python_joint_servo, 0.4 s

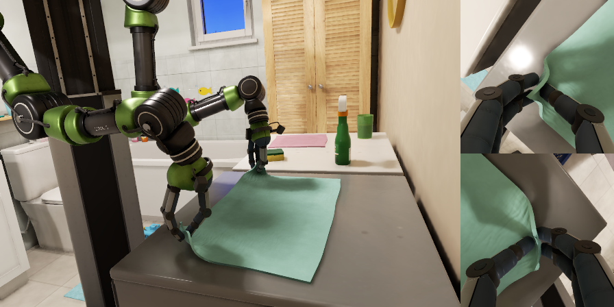R joints -37 29 66 20 -81 125, 531 130 892, 1 -26 -97, 2 -97 26, 2, tips 0 -12 146, 12 7 147, -12 8 149. L joints 57 -13 120 23 -95 121, 252 460 892, -26 2 -97, 96 -12 -26, 0, tips 0 9 146, 12 -7 148, -12 -7 148. Torso joints 695. Camera 1120 -10 1191, -89 39 -25, 42 90 -9
right.servo_j([-0.649, 0.515, 1.158, 0.350, -1.412, 2.183])
right.gripper.move(0.002)
right.move_thumb(0.000, -0.012, 0.146)
right.move_index(0.012, 0.007, 0.147)
right.move_middle(-0.012, 0.008, 0.149)
left.servo_j([0.986, -0.231, 2.098, 0.395, -1.658, 2.114])
left.gripper.move(0.000)
left.move_thumb(0.000, 0.009, 0.146)
left.move_index(0.012, -0.007, 0.148)
left.move_middle(-0.012, -0.007, 0.148)
torso.move(0.695)

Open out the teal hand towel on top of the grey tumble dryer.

right.servo_j([-0.648, 0.520, 1.148, 0.350, -1.407, 2.180])
right.gripper.move(0.000)
right.move_thumb(0.000, -0.006, 0.144)
right.move_index(0.012, 0.003, 0.145)
right.move_middle(-0.012, 0.002, 0.146)
left.servo_j([0.986, -0.231, 2.098, 0.394, -1.658, 2.114])
left.move_thumb(0.000, 0.004, 0.143)
left.move_index(0.012, -0.002, 0.145)
left.move_middle(-0.012, -0.004, 0.146)
